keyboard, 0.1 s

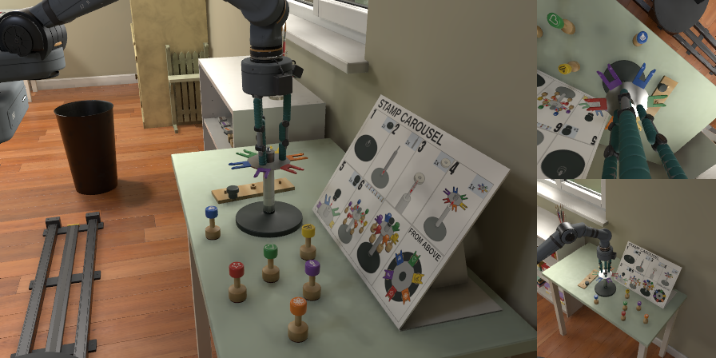R -2 409 1015, 2 100 0, -100 2 0, 40. Camera 570, 0 42 91, 100 1 0

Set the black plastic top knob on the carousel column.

> r10 w2 q1
